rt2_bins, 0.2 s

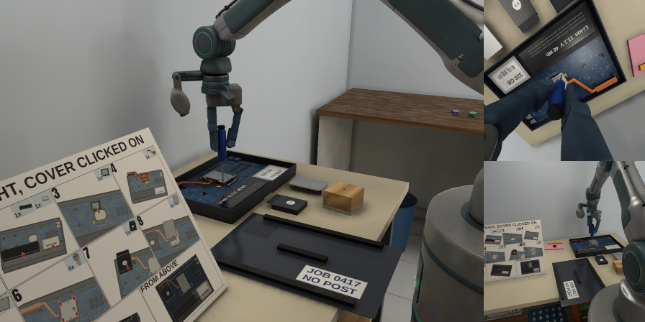R 679 -44 121, -1 1 -100, 74 67 0, 20. Base. Camera 65 802 471, 51 -79 -35, -84 -54 -1

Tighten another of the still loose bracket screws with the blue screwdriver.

0 128 127 127 127 127 101 255 128 128 128
